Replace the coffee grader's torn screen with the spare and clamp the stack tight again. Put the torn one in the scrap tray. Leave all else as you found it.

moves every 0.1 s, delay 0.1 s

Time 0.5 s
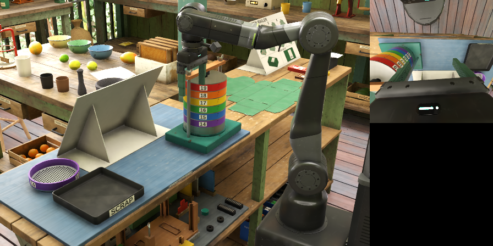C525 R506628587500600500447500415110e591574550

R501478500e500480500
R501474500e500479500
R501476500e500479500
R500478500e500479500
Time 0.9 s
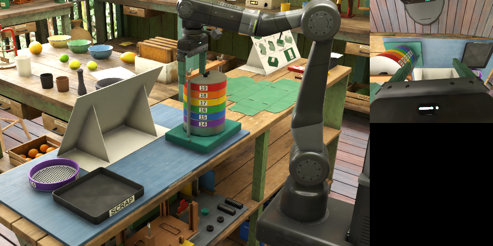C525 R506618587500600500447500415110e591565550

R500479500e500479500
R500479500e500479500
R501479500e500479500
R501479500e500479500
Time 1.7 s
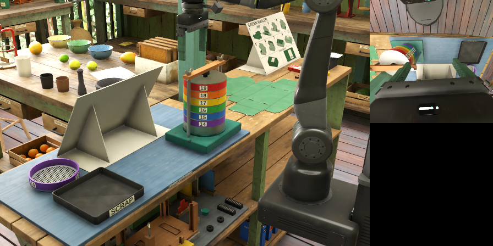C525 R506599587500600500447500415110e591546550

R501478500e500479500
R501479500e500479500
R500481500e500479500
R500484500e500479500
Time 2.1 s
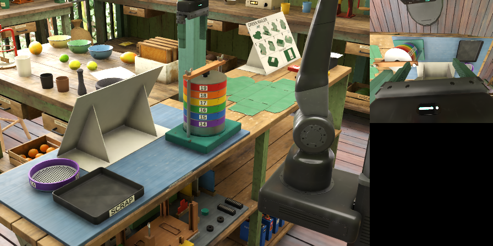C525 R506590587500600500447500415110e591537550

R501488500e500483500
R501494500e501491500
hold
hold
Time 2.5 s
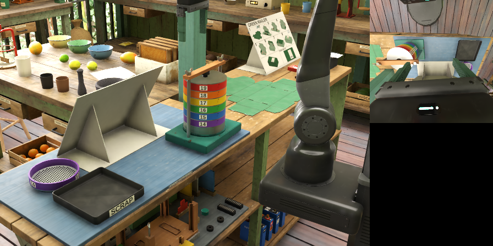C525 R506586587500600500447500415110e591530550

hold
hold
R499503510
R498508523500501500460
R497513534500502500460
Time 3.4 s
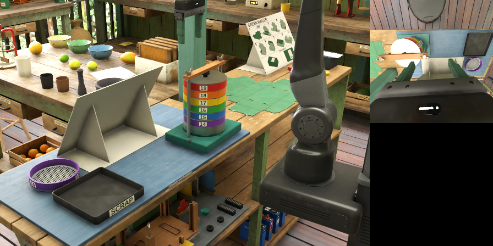C525 R504595609500600499444499417076e581531556

R497518539501502500476
R498517531
R499516523501501500500
R500514512
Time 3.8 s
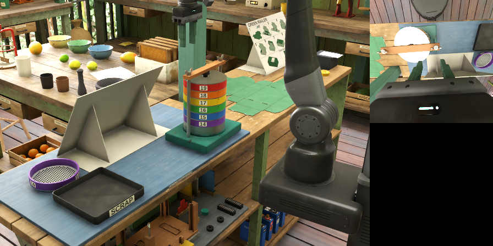C525 R502603625500600500442500418046e572533563

R500511503
R501507499
R501503498
R501501499
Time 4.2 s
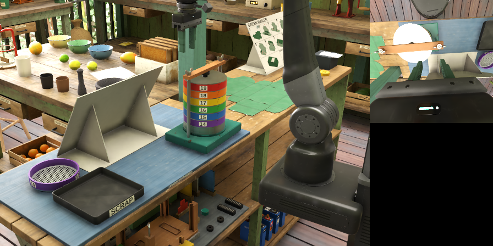C525 R502608627500600500442500419046e569534566

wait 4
R501499499
R502498499
hold
R501499499
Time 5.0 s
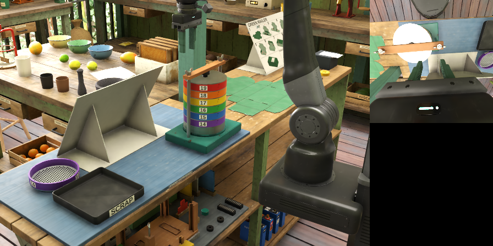C525 R502608627500600500442500419046e570534565

hold
hold
R501507499
R501516498
R501520498
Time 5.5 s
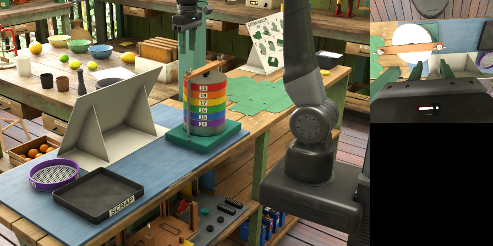C525 R502610627500600500442500419046e569534565

R501522499
R501523499
R501522499
R501518499
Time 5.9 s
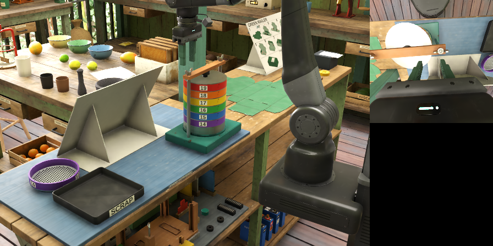C525 R502620627500600500442500419046e568535566

R501514498
R500507490
R500501482
R507498479
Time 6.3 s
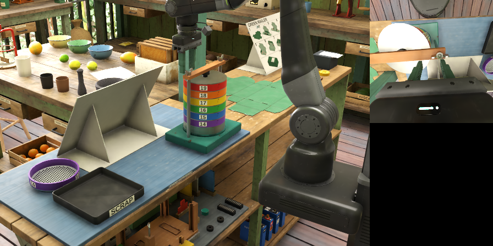C525 R502626624500600500442500419046e567535567

R516499480
R524499487
R526499495
R521499506499500500500
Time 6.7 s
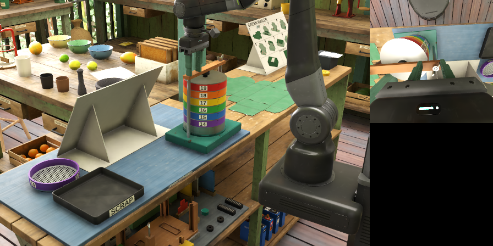C525 R509625617500600501442501419046e574533561

R514499514
R504499520
R494499522
R484500519
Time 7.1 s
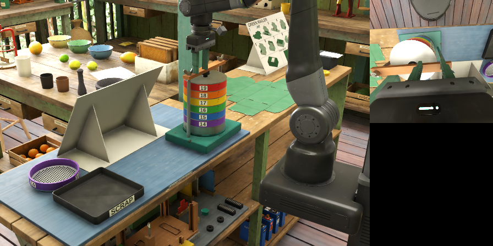C525 R513625624500600500442500419046e575533563

R478500513
R477500503
R479499493
R488499484
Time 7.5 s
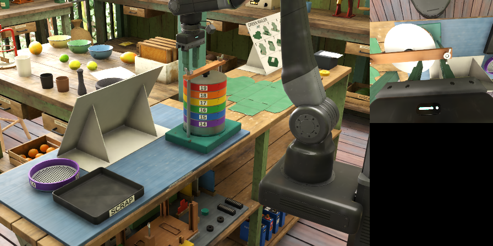C525 R504625628500600500442500419046e567535568

R497499478
R508499477
R517499479
R523499486
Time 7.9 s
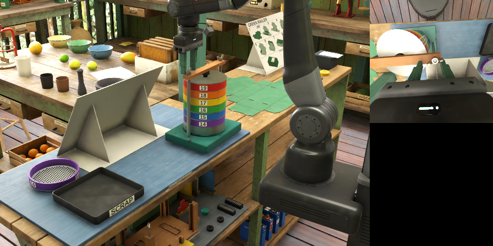C525 R504625620500600500442500419046e569534564

R525499495
R521499507
R514499516
R503500521
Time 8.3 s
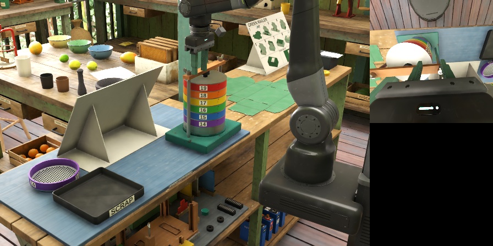C525 R513625619500600500442500419047e576532561

R494500522
R484499518
R478499512
R477500503
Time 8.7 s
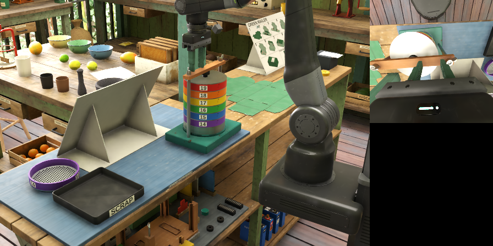C525 R509625628500600499442500419046e571534566

R480500493
R488499484
R497499478
R508499477
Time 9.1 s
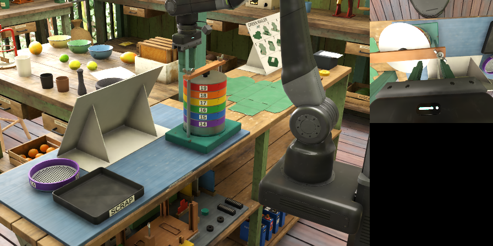C525 R502625624500600500442500419046e567535567

R517499479
R524499487
R525499496
R521499506
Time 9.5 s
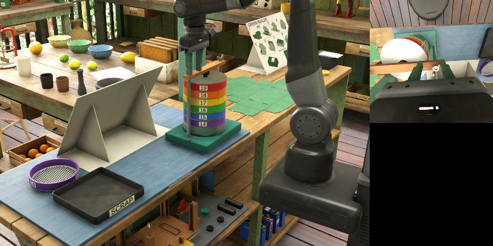C525 R509625617500600500442500419046e574533561

R514499515
R504499520
R493499522
R484500519
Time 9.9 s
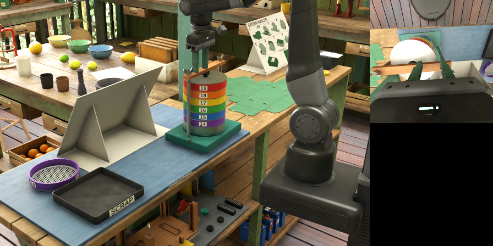C525 R513624624500600500442500419046e575533563

R478500512
R477499502
R480499493
R488499484
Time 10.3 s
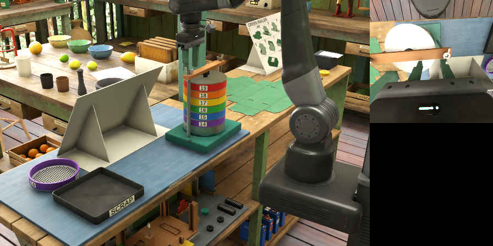C525 R504624628500600500442500419046e568535567

R497499478
R509499477
R518499479
R523499487
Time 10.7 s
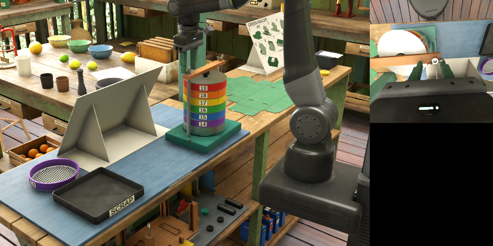C525 R504624620500600500442500419046e570534564

R525499496
R520500507
R514499515
R503499520
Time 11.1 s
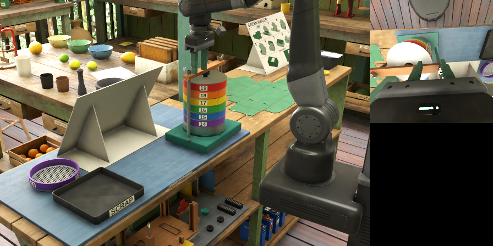C525 R513624619500600500442500419047e576532561

R493500522
R484500519
R478499512
R477499502
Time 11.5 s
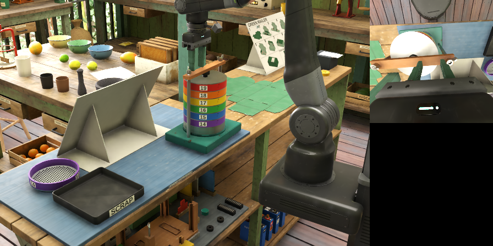C525 R509624628500600500442500419046e571534566

R480499492
R489499484
R497499478
R509499477
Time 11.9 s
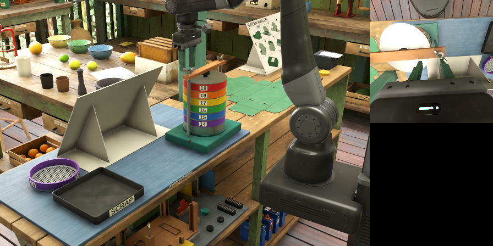C525 R502624624500600500442500419046e567535567

R517499480
R522499490
R521499499
R513500502
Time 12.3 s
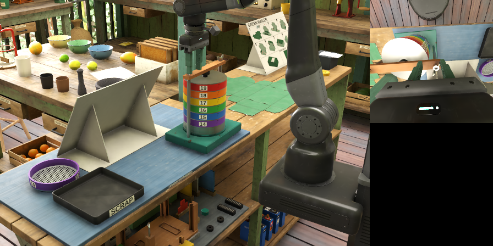C525 R509624618500600500442500419046e574533562

hold
hold
hold
hold
hold
